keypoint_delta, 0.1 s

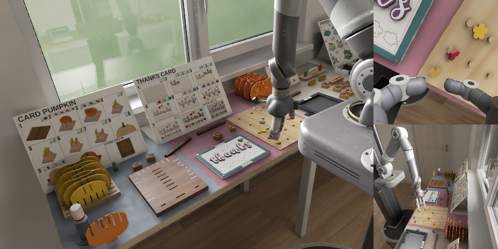R 297 646 968, 1 100 2, 47 -2 88, 24, tips 0 -25 157, 30 120 161, 0 22 160, -30 125 157. Base. Camera 701, -5 51 86, 99 10 0

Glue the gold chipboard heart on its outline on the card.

R500503500498500501502500499t500499500i500504496m500500500r500500500 B500500500
